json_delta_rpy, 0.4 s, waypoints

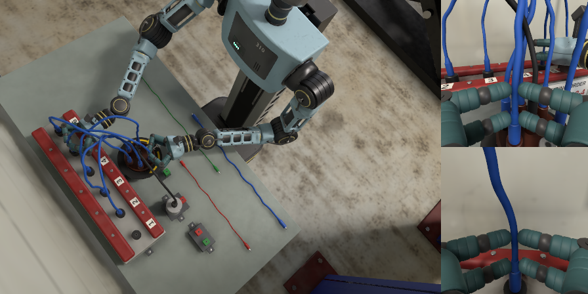R 748 -132 178, 100 9 -3, 9 -100 0, 5, tips 18 -10 107, 19 11 108, -19 12 108, -19 -11 108. L 556 32 152, 94 -34 -2, -34 -94 0, 5, tips 19 11 108, 19 -10 108, -19 -11 108, -19 12 108. Base. Camera 721 334 1263, -33 -14 -93, -76 63 17

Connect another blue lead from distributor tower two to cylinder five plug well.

{"right": {"position": {"x": 1.5, "y": -1.3, "z": -4.0}, "rotation": {"roll": -0.4, "pitch": 0.0, "yaw": 0.5}, "grip": 0.18, "thumb": {"thumb_x": 0.0, "thumb_y": -9.0, "thumb_z": 2.0}, "index": {"index_x": 0.0, "index_y": 7.3, "index_z": 1.0}, "middle": {"middle_x": 0.0, "middle_y": 6.6, "middle_z": 0.3}, "ring": {"ring_x": 0.0, "ring_y": -8.6, "ring_z": 0.9}}, "left": {"position": {"x": 1.4, "y": 1.4, "z": -3.3}, "rotation": {"roll": 0.2, "pitch": 0.0, "yaw": 0.2}, "grip": 0.19, "thumb": {"thumb_x": 0.0, "thumb_y": 8.0, "thumb_z": 0.9}, "index": {"index_x": 0.0, "index_y": -7.5, "index_z": 1.4}, "middle": {"middle_x": 0.0, "middle_y": -9.0, "middle_z": 2.0}, "ring": {"ring_x": 0.0, "ring_y": 8.0, "ring_z": 1.0}}, "base": {"forward": 0.5, "left": -0.5, "turn_left": 0.0}}
